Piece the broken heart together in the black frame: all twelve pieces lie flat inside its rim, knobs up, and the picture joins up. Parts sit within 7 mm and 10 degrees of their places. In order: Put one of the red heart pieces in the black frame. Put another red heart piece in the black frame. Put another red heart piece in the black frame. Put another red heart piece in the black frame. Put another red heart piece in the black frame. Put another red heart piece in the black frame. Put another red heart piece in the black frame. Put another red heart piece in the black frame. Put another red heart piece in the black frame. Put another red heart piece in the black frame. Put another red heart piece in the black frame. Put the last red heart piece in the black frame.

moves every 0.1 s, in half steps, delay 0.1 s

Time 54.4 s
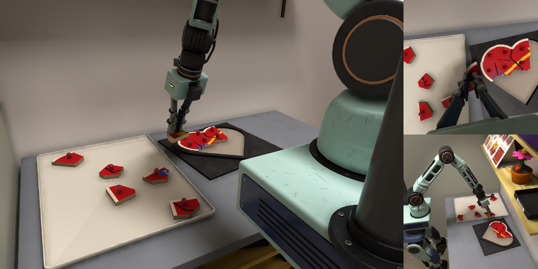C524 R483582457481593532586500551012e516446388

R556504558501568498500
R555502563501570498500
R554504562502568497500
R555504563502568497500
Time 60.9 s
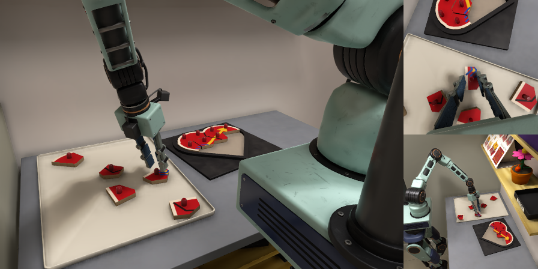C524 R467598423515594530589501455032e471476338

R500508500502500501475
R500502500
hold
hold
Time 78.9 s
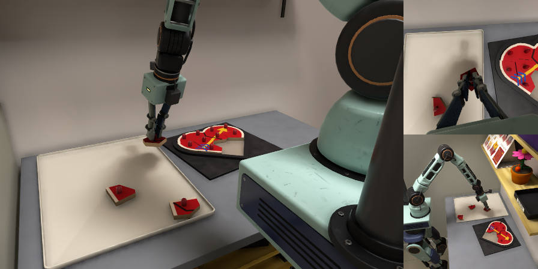C524 R471582447478594527578500562013e512446384

R604496555500536497500
R601500553501534498500
R602504551500534500500e520504520
R607510555500536500500
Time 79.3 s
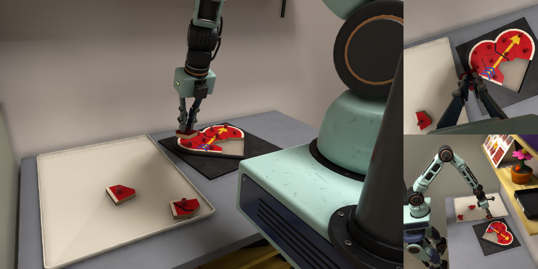C524 R497582460487594532593500536013e517445388

R602516554501534498500
R593526549501532498500
R583532544501528498500
R556536528501520498500
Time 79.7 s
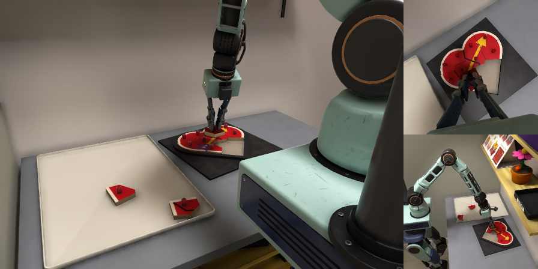C524 R516588470495594534599499515013e521450396

R529532515500510500500
R511520506500504500500
hold
hold
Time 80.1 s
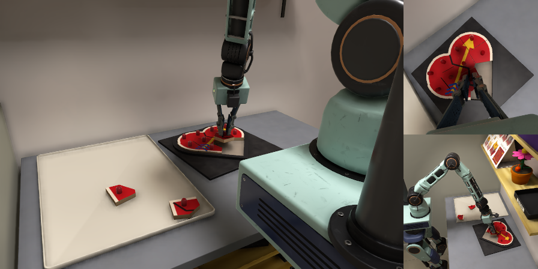C524 R519592472496594534599500512013e523453400

hold
R500508500
R498516499502500501500
R498520499
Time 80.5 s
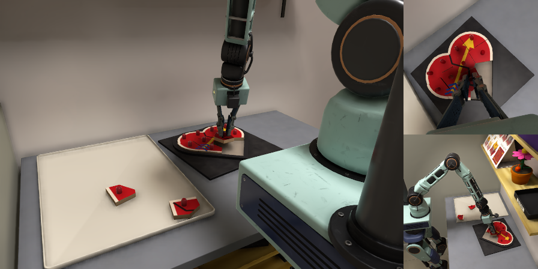C524 R519593472496594535599500512013e524454401

R501522498
R497520500499500502500
R496516502
R494512501
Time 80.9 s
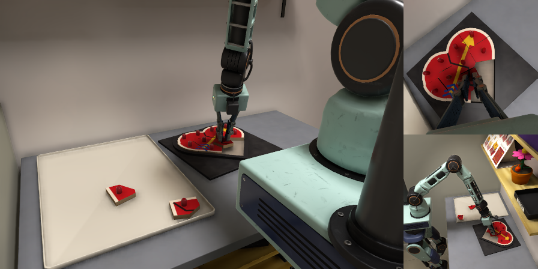C524 R518598472496594534599500512013e525457404

R494508501
R497504500
R499502502500500500512
hold
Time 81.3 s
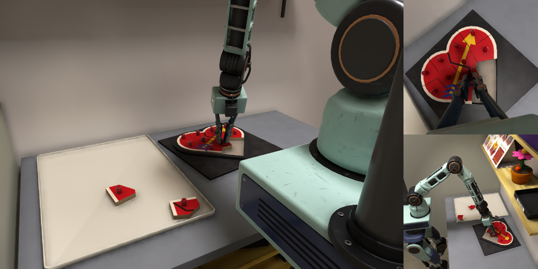C524 R518599472496594534599500512013e525458405

hold
hold
R500498500500500500508
R500488500
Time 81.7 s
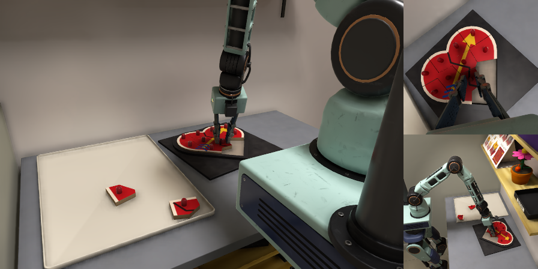C524 R518599472496594534599500512033e524458405

R500476497
R487462485500504500500
R469454468500510500500
R443456446501516498500
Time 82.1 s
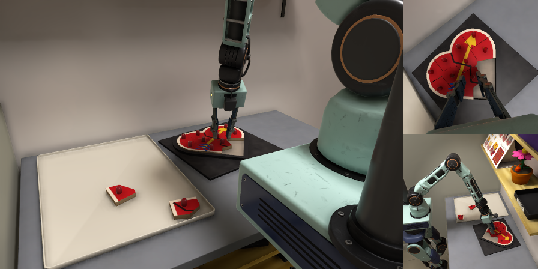C524 R513590467497594535600501507033e519452397

R429464428500522497500
R420472418500524497500
R415480417501524498500
R417486418501526498500
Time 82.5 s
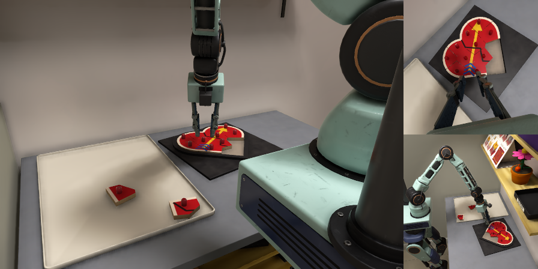C524 R495584449503594535599501489033e497451373

R415490417498526499500
R412494414498524499500
R414498416501524498500
R414502416501524498500
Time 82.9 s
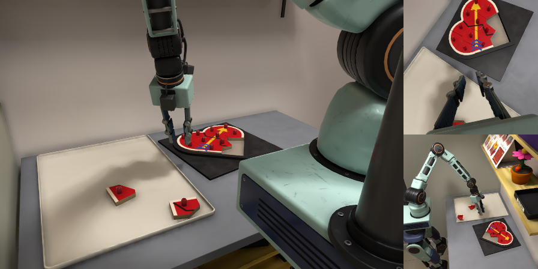C524 R476583430510594533596500470033e481459345

R412506414500524500500e462558389
R414512416499526502500e470560401
R415516417499526502500
R420524423500522500500
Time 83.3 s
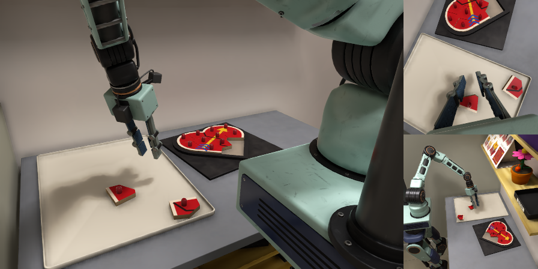C524 R457585412515594530588500453033e475472324

R430532431500520500500
R451538452499514502500
R474536475499508502500
R492522491
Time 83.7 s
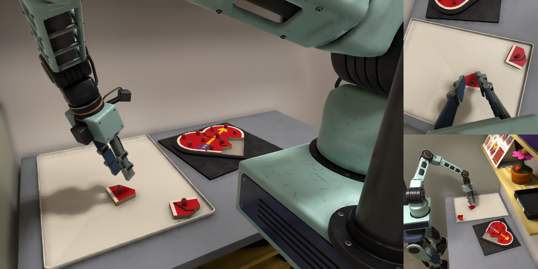C524 R448592403518594529584500446033e472482317

hold
hold
hold
hold
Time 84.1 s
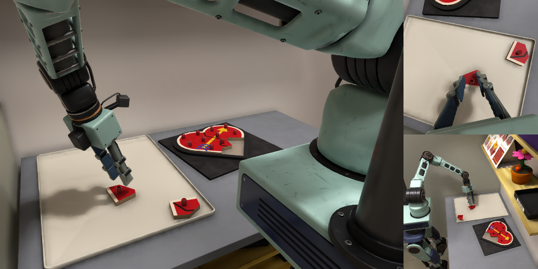C524 R448593402518594528584500445033e472482317

R496512495
R495524491502500501500
R495530494
R498528496500500500492
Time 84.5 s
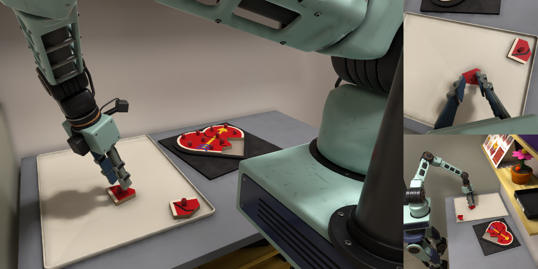C524 R447597401518594529584501445033e471485317

R498520499
R498510499500500500476
hold
hold
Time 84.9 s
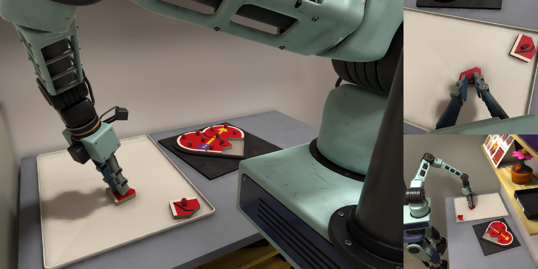C524 R447600401518594529584501445013e470486317

hold
hold
R500488500
R503476502
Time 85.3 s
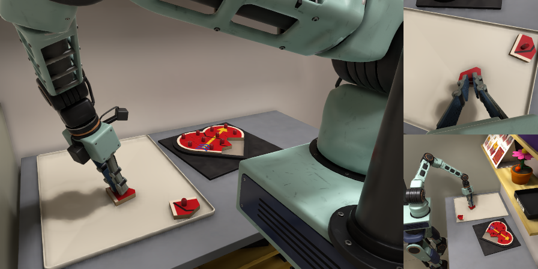C524 R447599401518594529584501445013e471486317

R515460514500488500500e512466497
R530448526500474500500e519442505
R554448544500458500500e528414532
R572456561500444500500e538394565
